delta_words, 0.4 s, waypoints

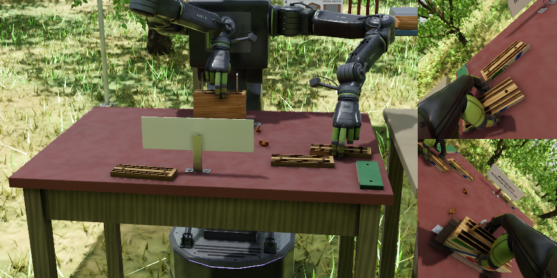R 34 506 1947, -3 100 0, -15 0 -99, 54, tips 15 10 124, 24 79 126, 6 79 126, -10 43 56, -22 42 51. L 360 600 1642, -3 100 1, 24 0 97, 54, tips 15 -12 125, 24 -81 125, 7 -80 125, -10 -40 66, -21 -39 60. Base. Camera 616, -1 32 95, 100 2 0

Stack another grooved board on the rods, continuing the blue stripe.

R down 1 open 18t500494500i500511500m500512500r500498506l500498505 L right 0 ccw 1 close 18t502466492i499517498m499515496r500500497l501500496 B500500500
